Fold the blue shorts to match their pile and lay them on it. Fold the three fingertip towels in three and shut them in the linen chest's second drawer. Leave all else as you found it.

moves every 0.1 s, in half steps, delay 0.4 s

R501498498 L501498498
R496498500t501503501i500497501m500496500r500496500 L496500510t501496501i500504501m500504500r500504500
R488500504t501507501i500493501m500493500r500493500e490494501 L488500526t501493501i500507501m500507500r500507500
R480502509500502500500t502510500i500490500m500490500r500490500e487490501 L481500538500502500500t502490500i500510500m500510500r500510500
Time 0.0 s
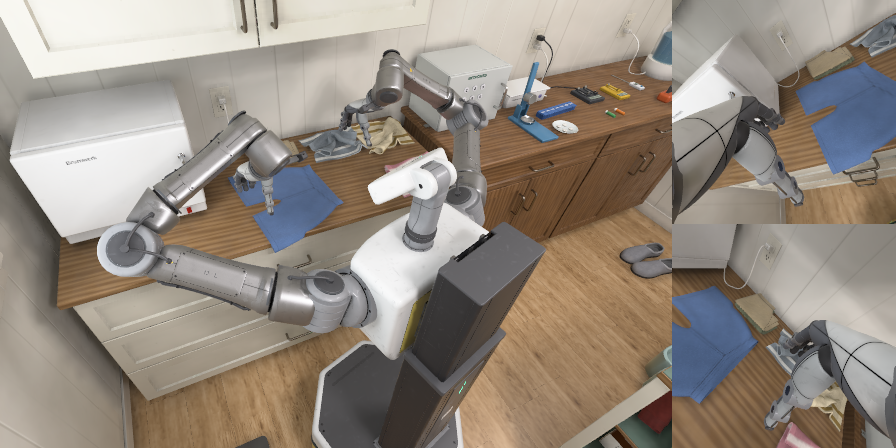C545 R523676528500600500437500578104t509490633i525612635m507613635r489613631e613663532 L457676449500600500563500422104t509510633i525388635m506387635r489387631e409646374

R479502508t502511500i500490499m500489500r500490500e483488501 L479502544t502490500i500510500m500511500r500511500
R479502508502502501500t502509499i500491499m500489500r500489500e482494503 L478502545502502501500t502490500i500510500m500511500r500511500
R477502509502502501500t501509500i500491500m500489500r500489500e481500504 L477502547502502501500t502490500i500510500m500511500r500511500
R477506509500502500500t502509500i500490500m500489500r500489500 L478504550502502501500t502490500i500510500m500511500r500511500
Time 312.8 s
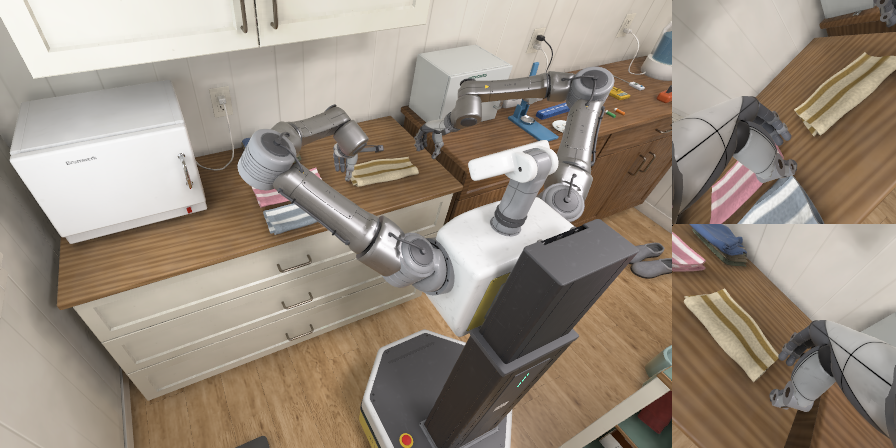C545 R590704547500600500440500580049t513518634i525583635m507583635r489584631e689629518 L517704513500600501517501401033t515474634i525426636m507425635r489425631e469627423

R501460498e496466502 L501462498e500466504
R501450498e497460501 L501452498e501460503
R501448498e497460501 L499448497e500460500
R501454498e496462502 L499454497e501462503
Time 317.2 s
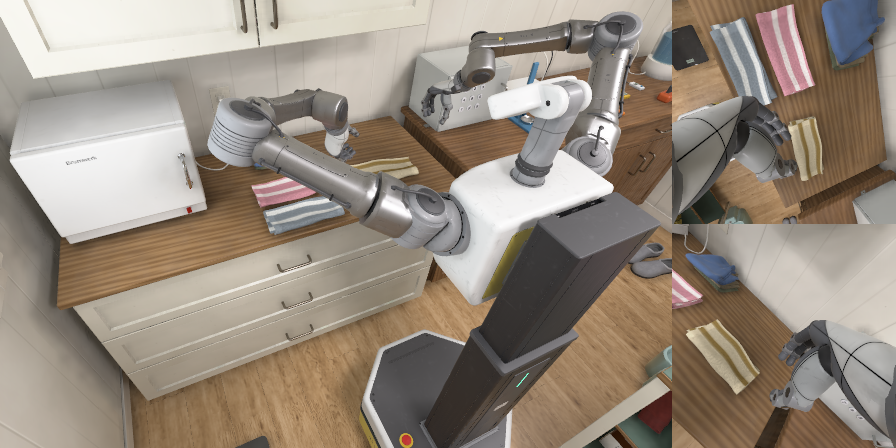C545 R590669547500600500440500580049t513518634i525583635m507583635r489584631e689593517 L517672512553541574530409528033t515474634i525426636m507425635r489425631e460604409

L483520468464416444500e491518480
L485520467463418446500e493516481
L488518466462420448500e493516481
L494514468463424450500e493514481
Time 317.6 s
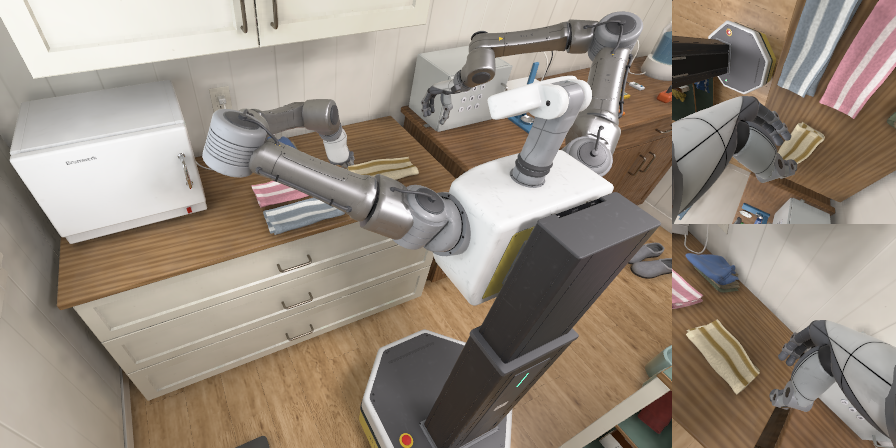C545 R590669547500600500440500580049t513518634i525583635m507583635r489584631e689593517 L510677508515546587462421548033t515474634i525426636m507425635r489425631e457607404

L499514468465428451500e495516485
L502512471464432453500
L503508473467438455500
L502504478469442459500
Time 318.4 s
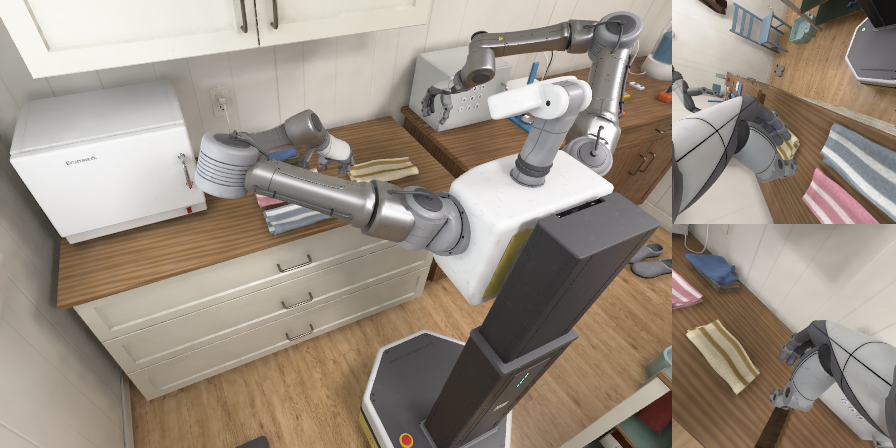C545 R590669547500600500440500580049t513518634i525583635m507583635r489584631e689593517 L505686493487590541402494481033t515474634i525426636m507425635r489425631e455611395

L505498492482470479500
L504496493485478483500
L503496495490484486500
L502498497494488491500
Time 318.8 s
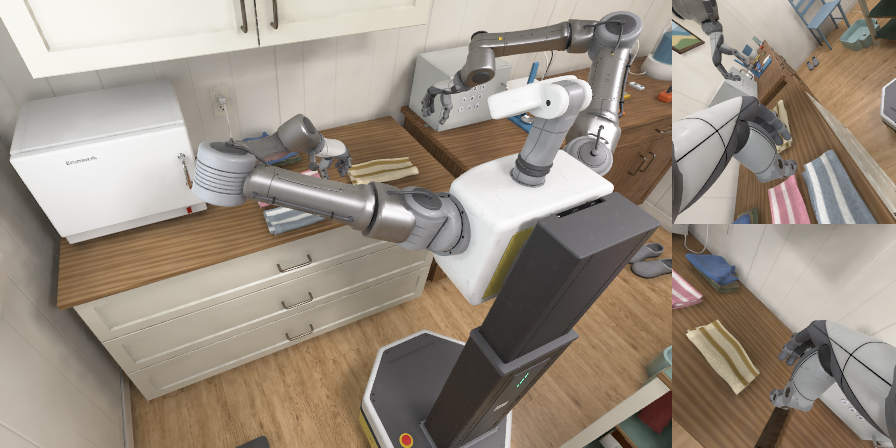C545 R590669547500600500440500580049t513518634i525583635m507583635r489584631e689593517 L506687489498598521413509452033t515474634i525426636m507425635r489425631e455613393

hold
L502498497
hold
hold
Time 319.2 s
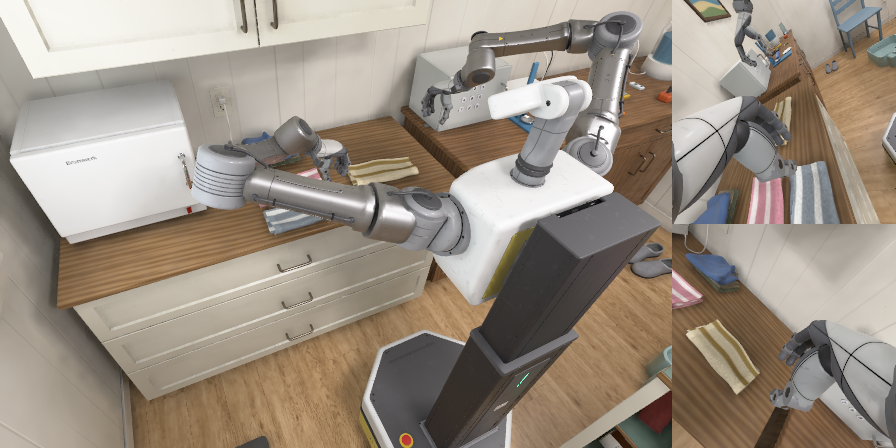C545 R590669547500600500440500580049t513518634i525583635m507583635r489584631e689593517 L507686487509599510425513435033t515474634i525426636m507425635r489425631e455613391

hold
hold
L503498499
hold
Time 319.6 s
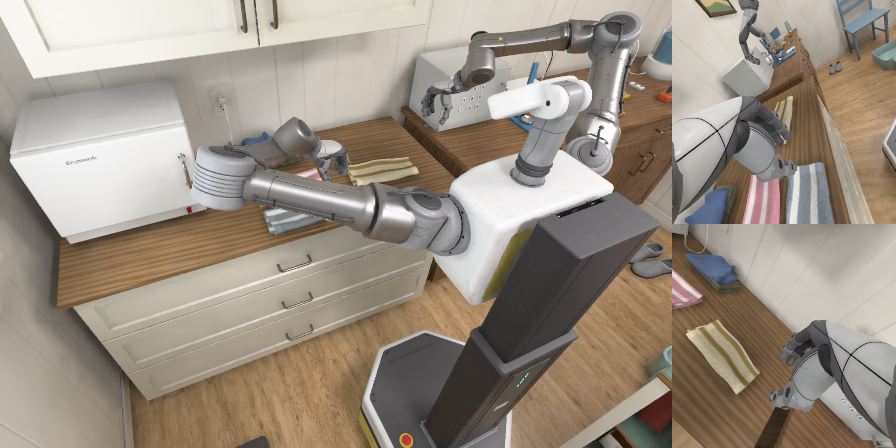C545 R590669547500600500440500580049t513518634i525583635m507583635r489584631e689593517 L507686487510599509427514433033t515474634i525426636m507425635r489425631e455613391

L503498499
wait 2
L505512482501498498500
L508524465501496498500
L508530458501496498500
L509532456501496498500
L509536456501496498500
L507540455503496499500
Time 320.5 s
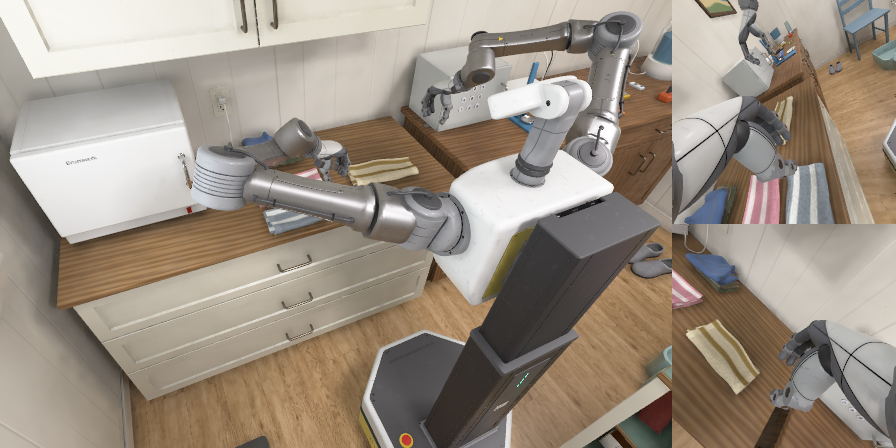C545 R590669547500600500440500580049t513518634i525583635m507583635r489584631e689593517 L508688486511599510427514433033t515474634i525426636m507425635r489425631e455614390

L506542457503496499500
L505544456501496498500
L505548456501494498500
L502552456501490498500
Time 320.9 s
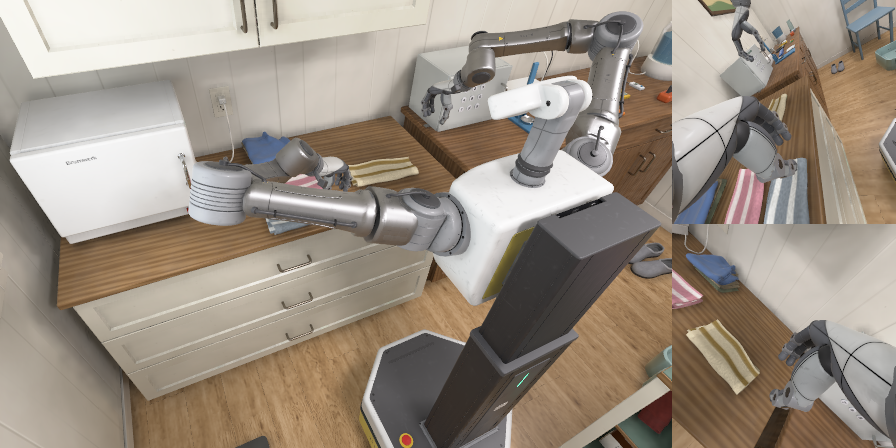C545 R590669547500600500440500580049t513518634i525583635m507583635r489584631e689593517 L510696475512599511430516430033t515474634i525426636m507425635r489425631e454618380

L502554459504488498500
L504554460505488496500
L502548463504488498500
L500542469503490499500
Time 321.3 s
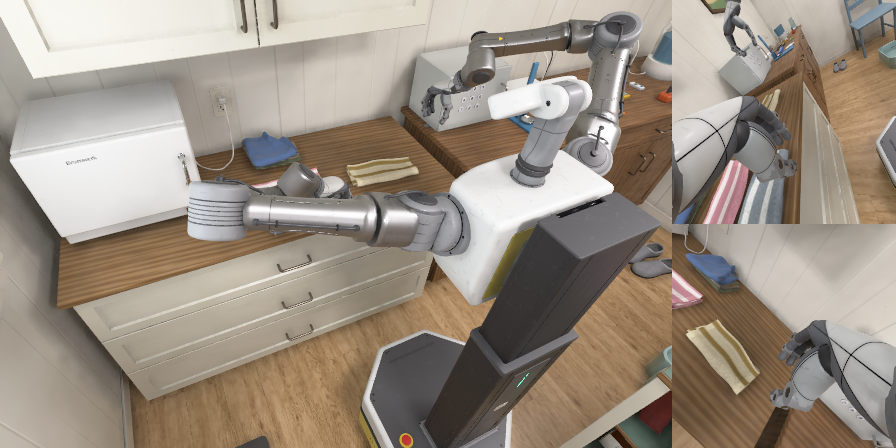C545 R590669547500600500440500580049t513518634i525583635m507583635r489584631e689593517 L510705467512598513433518428033t515474634i525426636m507425635r489425631e455621375

L503538473503492499500
L503538473503492499500
L500542474504490498500
L498544473504490498500
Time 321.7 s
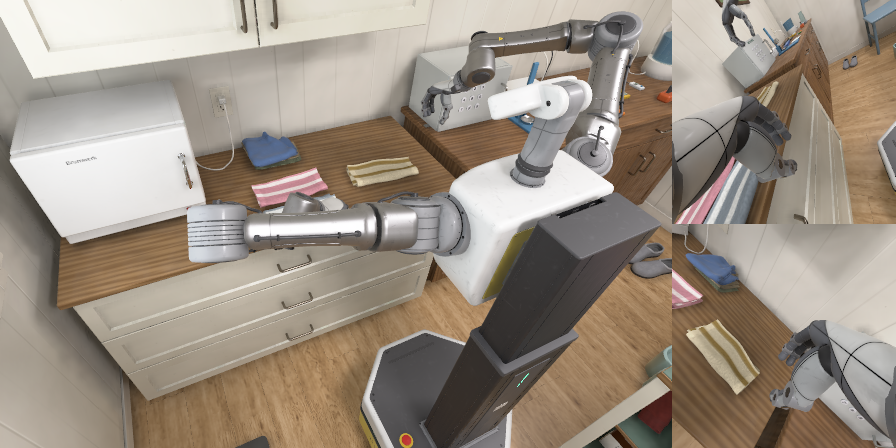C545 R590669547500600500440500580049t513518634i525583635m507583635r489584631e689593517 L510717459513598517440521423033t515474634i525426636m507425635r489425631e455628367

L497548472504488498500
L495560471504486498500
L491570470504484498500
L486572474507480497500
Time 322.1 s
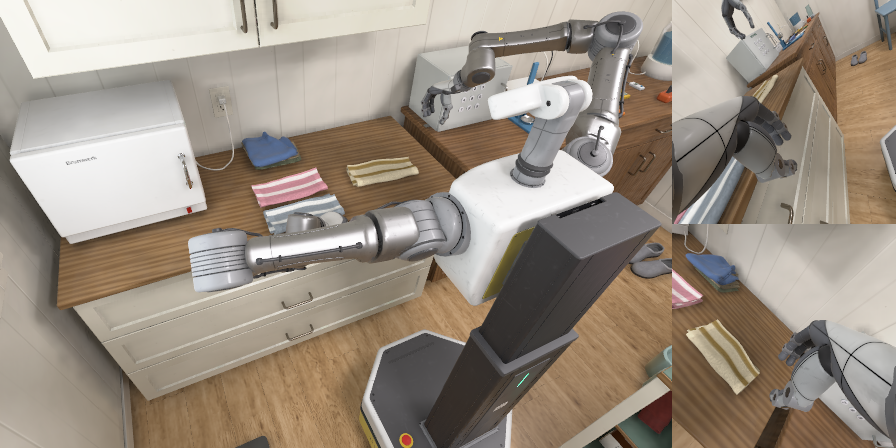C545 R590669547500600500440500580049t513518634i525583635m507583635r489584631e689593517 L510727453513597520446524419033t515474634i525426636m507425635r489425631e457642356

L483572478511476498500
L481574481510472499500
L481576481510472499500
L480576483511472498500
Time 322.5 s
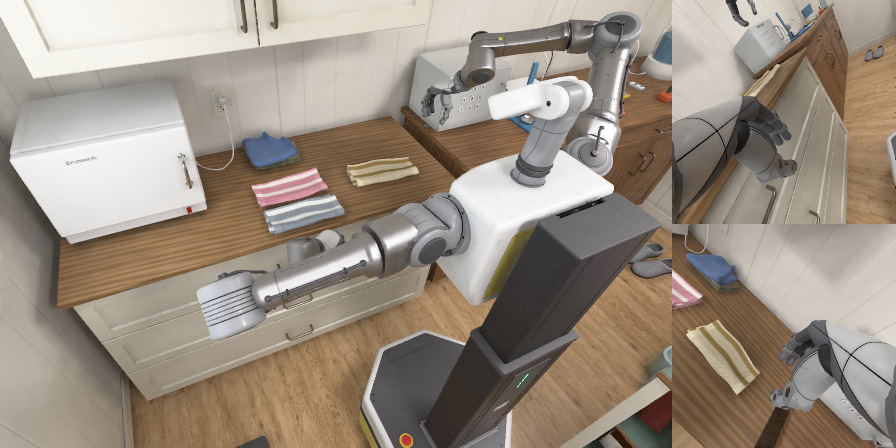C545 R590669547500600500440500580049t513518634i525583635m507583635r489584631e689593517 L509739448513596524454527415033t515474634i525426636m507425635r489425631e461655346

L482574484510472499500
L483572486510472499500
L484570488510472499500
L485568490510474499500
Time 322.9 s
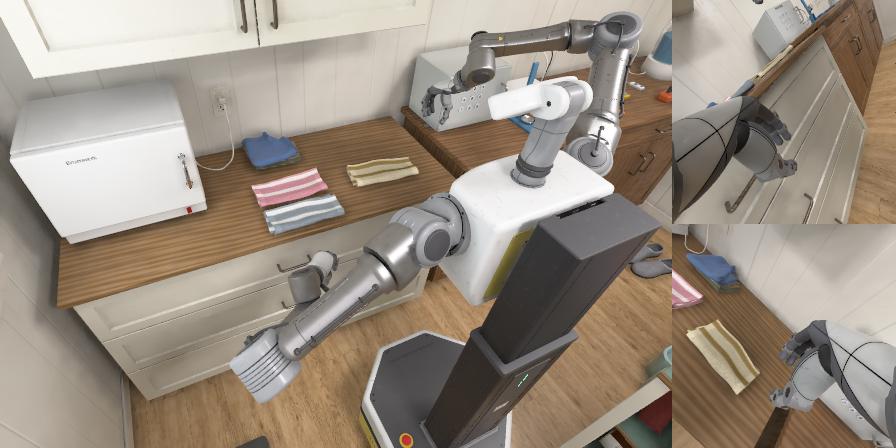C545 R590669547500600500440500580049t513518634i525583635m507583635r489584631e688593517 L503758444509593534475536410033t515474634i525426636m507425635r489425631e484685326

L487564494510474499500
L486562496511474502500
L484560499510474504500
L483556504508476503500
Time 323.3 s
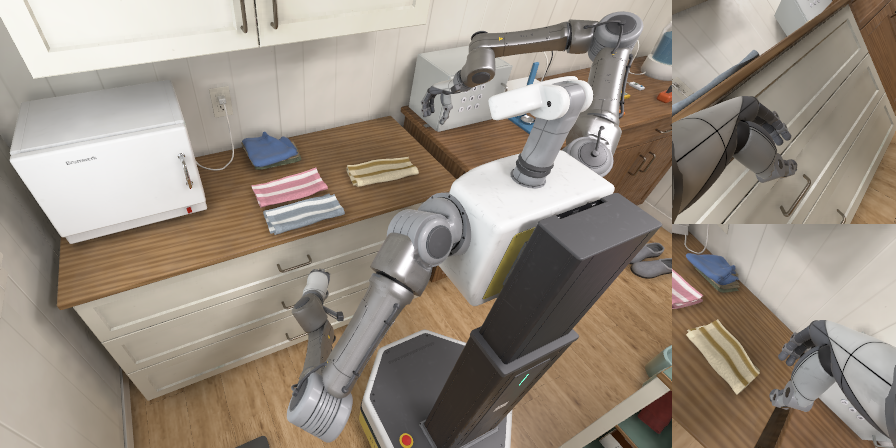C545 R590669547500600500440500580049t513518634i525583635m507583635r489584631e688593517 L498774441503590543495543410033t515474634i525426636m507425635r489425631e510704321

L481552507508476503500
L479550510508476503500
L480548513508478503500
L480544513508480503500
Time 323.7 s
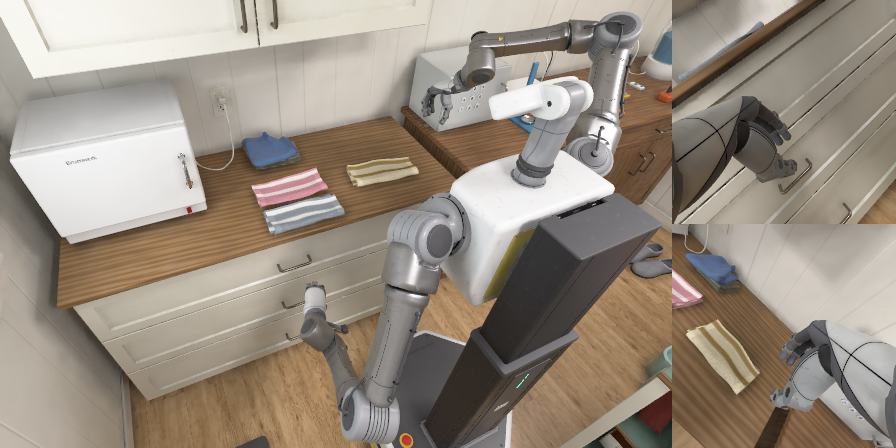C545 R590669547500600500440500580049t513518634i525583635m507583635r489584631e688593517 L494788441493587549512550414033t515474634i525426636m507425635r489425631e534719327

L480542513508480503500
L481538514505482503500
L485530512503484502500
L492516505
